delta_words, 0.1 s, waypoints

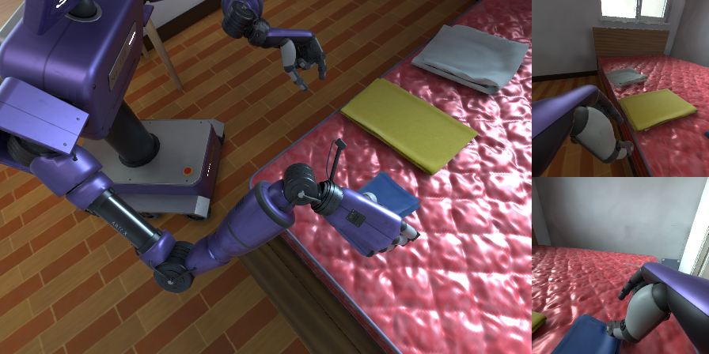R 270 841 302, 56 80 22, 59 -19 -79, 43, tips 26 33 218, 26 130 220, 11 76 130, -17 70 116, -37 68 105. L 72 787 852, 36 81 -46, -79 1 -61, 33, tips 26 -40 218, 27 -123 220, 11 -76 130, -17 -70 116, -37 -68 104. Camera 1363, -11 86 49, 99 13 0

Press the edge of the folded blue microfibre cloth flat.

R right 10 down 30 near 8 cw 1 tipright 1 close 1t500501500i500500500m499500500r500500499l500500500 L right 0 tipright 1t500500500i500500500m500500499r500500500l500500499
